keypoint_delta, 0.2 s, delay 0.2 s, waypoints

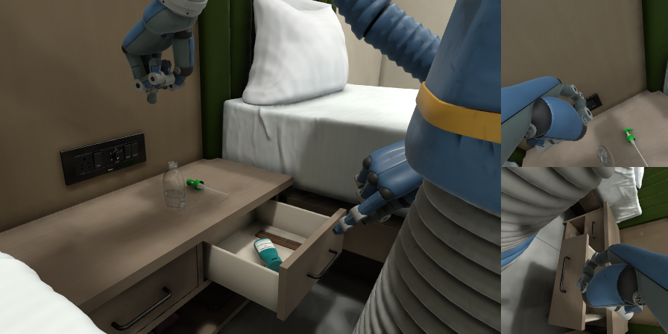R 286 360 732, -18 80 57, -92 6 -38, 0, tips 56 124 151, 50 176 194, 9 64 104, -18 60 95. L -166 130 767, 7 99 10, 82 0 -58, 0, tips 55 -124 151, 50 -176 193, 9 -65 103, -18 -61 95. Camera 528, 0 34 94, 100 -1 0

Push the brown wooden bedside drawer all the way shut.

R487569501501485516501486517t500500500i500500500m500500500r500500500 L500500500t500500500i500500500m500500500r500500500
